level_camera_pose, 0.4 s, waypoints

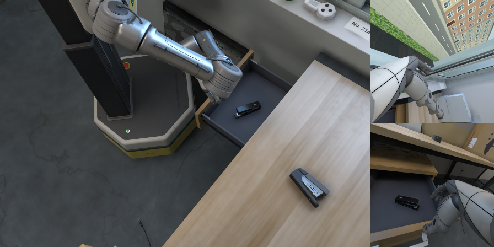R -36 1545 828, 29 96 4, 28 -5 -96, 75, tips 11 5 133, 25 97 135, 6 97 135, -11 97 131. L 165 973 1123, 51 0 -86, -81 -33 -48, 104, tips 9 10 133, 25 -112 135, 6 -113 135, -11 -113 131. Camera 2173, -10 91 40, 99 11 0
R491886457529596504528495404075t500500500i500500500m500500500r500500500 L541743531551500414419467452104t500500500i500500500m500500500r500500500

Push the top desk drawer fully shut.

R462890465521597489553479418075i501500501 L541743531551500414419467453104
